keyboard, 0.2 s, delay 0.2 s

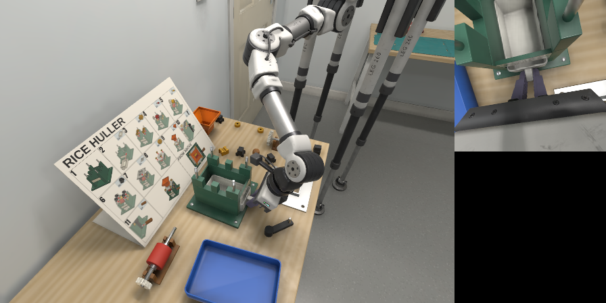R 59 582 395, -45 87 21, 42 0 91, 13. Base. Camera 614, -2 69 72, 100 2 0

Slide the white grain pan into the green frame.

> a3 f1 w1 x4
